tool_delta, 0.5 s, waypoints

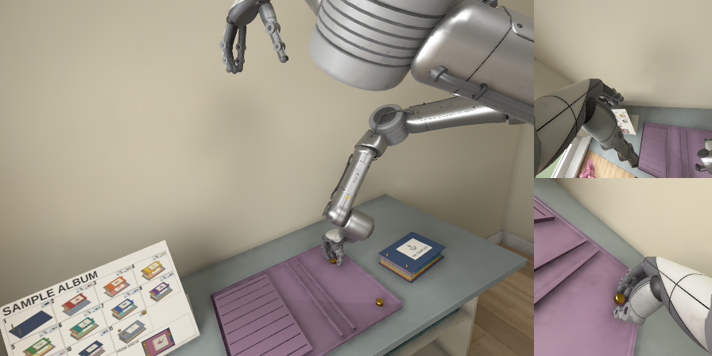R 123 666 749, -1 100 4, -43 -4 90, 29, tips 15 28 134, 26 73 136, 7 73 136, -11 43 71. L -14 -16 619, 0 100 0, 87 0 -49, 104, tips 9 10 133, 25 -112 135, 6 -113 135, -11 -113 131. Base. Camera 690, -7 38 92, 98 18 0

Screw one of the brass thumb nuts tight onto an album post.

R500500505500500500498t500500500i500498500m500498500r500500500 L500500500500500500500 B500500500
